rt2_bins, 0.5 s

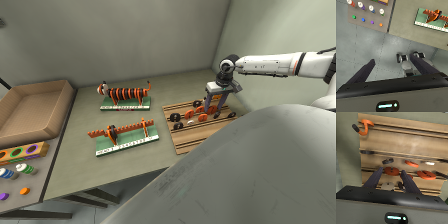R 353 -536 70, -1 0 -100, 43 90 0, 68. L 360 280 343, 0 0 -100, 0 -100 0, 128. Base. Head -38 49. Camera 131 -48 588, 51 -40 -76, -61 -79 0

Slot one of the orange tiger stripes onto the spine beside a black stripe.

0 128 128 109 128 128 128 119 128 128 128 128 128 128 0 128 128 128 128 128
